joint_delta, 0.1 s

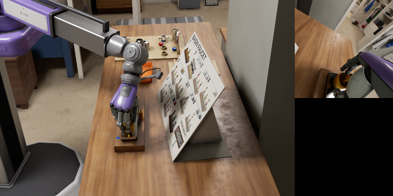R joints 31 83 224 -37 -76 82, 633 -469 84, 0 0 -100, -28 -96 0, 45, tips 15 18 122, 24 78 123, 6 78 122, -9 32 79, -18 32 70. Torso joints 708. Camera 832 -1480 824, -11 84 -53, 99 11 -4

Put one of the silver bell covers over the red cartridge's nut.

R500504500501497497499t500500500i501500499m500500500r500500500l500501500
